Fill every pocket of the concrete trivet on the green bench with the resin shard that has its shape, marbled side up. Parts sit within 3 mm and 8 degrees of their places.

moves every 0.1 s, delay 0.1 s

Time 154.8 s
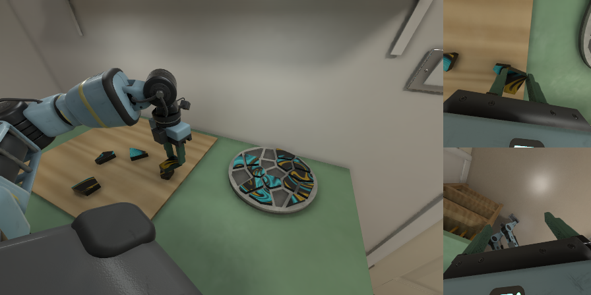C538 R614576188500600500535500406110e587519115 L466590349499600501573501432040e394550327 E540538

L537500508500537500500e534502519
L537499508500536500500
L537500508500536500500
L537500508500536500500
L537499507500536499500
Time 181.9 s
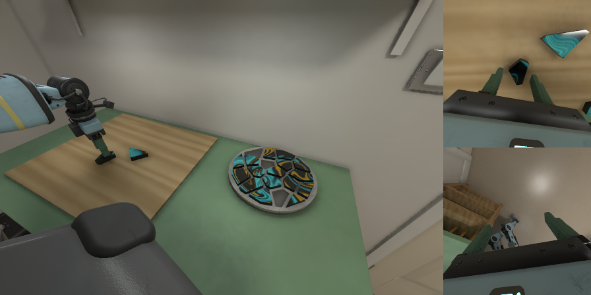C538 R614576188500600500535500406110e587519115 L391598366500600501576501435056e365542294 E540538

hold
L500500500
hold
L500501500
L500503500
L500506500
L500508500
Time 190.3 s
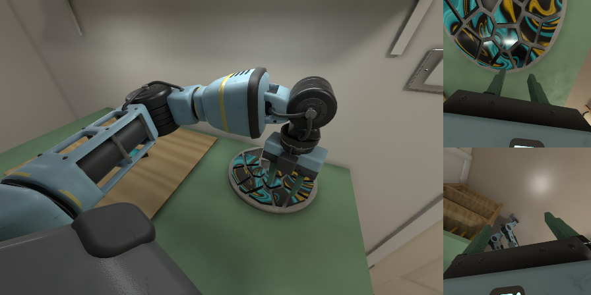C538 R614576187500600500535500406110e587519115 L534586319500600501581500441046e461544337 E540538

B499494500
B499495500
hold
hold
hold
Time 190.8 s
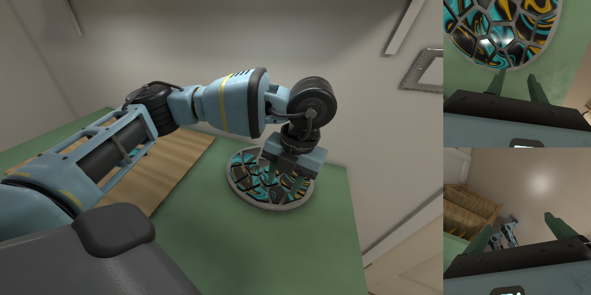C538 R614576188500600500535500406110e586519116 L534586319500600501581500441046e461544338 E540538

hold
hold
hold
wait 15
B498495496
B495489491
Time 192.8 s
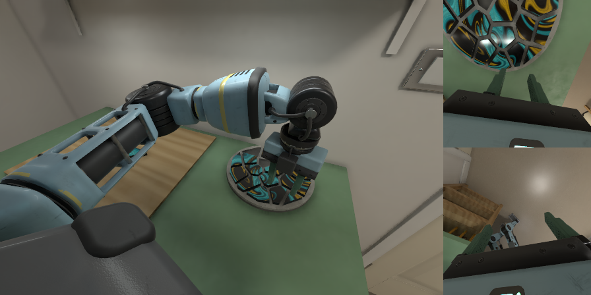C538 R614575187500600500535499406110e587519115 L534586319500600501581500441046e461544337 E540538

B492482486
B490476481
B488472478
B487469475
B486467474
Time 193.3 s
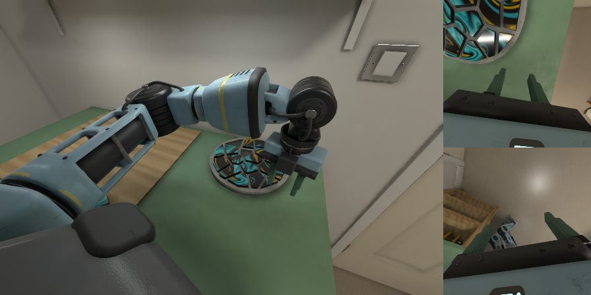C538 R614576187500600500535500406110e587519115 L534586319500600501581500441046e461544337 E540538

B485467474
B486469475
B488472477
B490477481
B492482486
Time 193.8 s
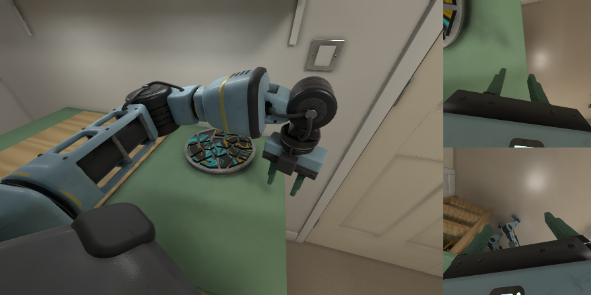C538 R614576188500600500535500406110e586519116 L534586319500600501581501441046e461544338 E540538

B495488490
B498495495
hold
hold
hold
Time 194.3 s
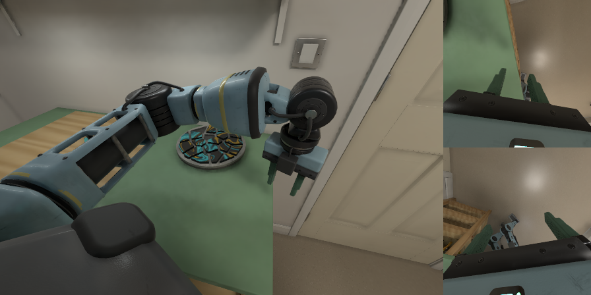C538 R614575187500600500535500406110e587519115 L534586319500600501581500441046e461544337 E540538

hold
L492500501500500500513
L481501504500501500500
L469501507
L459501508500502500500
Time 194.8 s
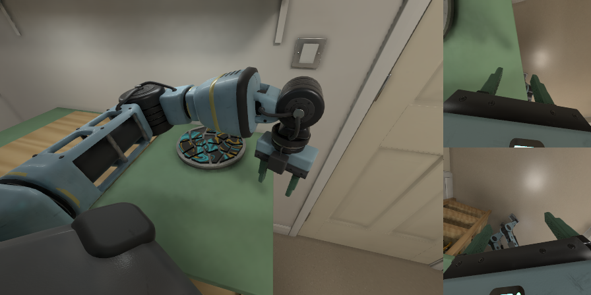C538 R614576187500600500535500406110e586519115 L526586320500600501580500440059e453545339 E540538

L447501510
L439502511499502501500
L436502512499503501500
L436501511500503501500
L435502510500502501500e431498482
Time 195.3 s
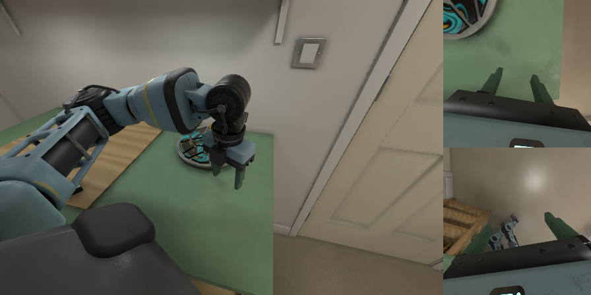C538 R614576187500600500535500406110e587519115 L494587326500600501577501436059e419547338 E540538

L436502509499502500500
L436501509499503500500
L436502508500503501500
L436502506500502501500
L435501505500502501500
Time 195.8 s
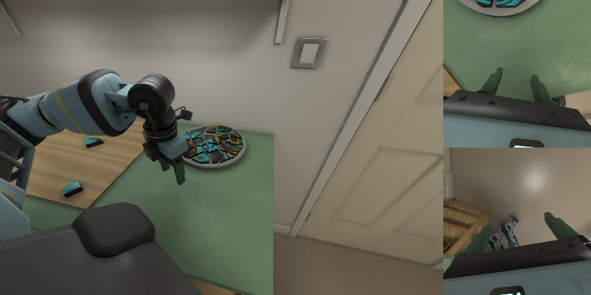C538 R614576187500600500535500406110e586519115 L457588330500600501574500433059e383546317 E540538

L435501505500503501500
L436502504500503500500e459498441
L436502503500502500500e466501440
L435502502500502500500e473504441
L435501501500503501500
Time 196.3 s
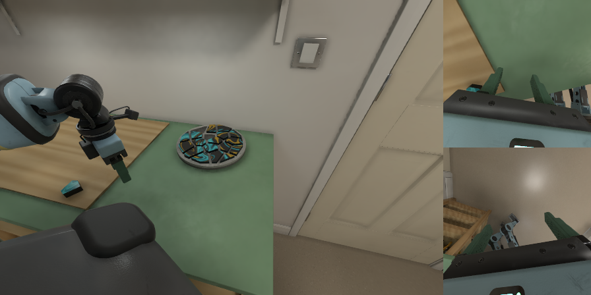C538 R614576187500600500535500406110e586519115 L421589331500600501571500429059e361546284 E540538

L437502501500503501500
L442504500e492501459
L450506500500502501500e495504468
L462510500
L475514500
